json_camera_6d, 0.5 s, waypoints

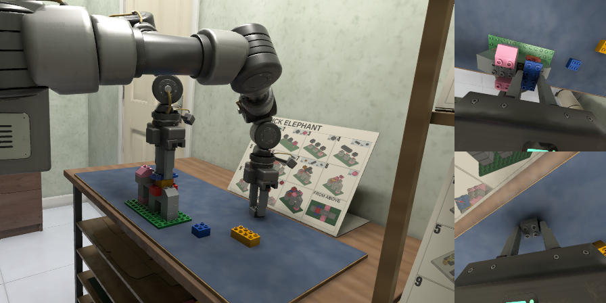R 83 157 868, -8 98 19, 38 21 -90, 40. L -160 53 792, -7 98 20, 66 20 -73, 31. Base. Camera 1127, 8 -98 -19
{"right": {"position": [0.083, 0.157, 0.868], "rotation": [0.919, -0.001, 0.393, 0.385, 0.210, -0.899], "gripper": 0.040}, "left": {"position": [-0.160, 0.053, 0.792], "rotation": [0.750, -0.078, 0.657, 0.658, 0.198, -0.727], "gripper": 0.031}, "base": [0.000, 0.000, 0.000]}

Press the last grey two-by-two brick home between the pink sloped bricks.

{"right": {"position": [0.083, 0.160, 0.869], "rotation": [0.919, -0.001, 0.394, 0.385, 0.210, -0.899], "gripper": 0.000}, "left": {"position": [-0.160, 0.058, 0.793], "rotation": [0.749, -0.077, 0.658, 0.658, 0.199, -0.726], "gripper": 0.041}, "base": [0.000, 0.000, 0.000]}
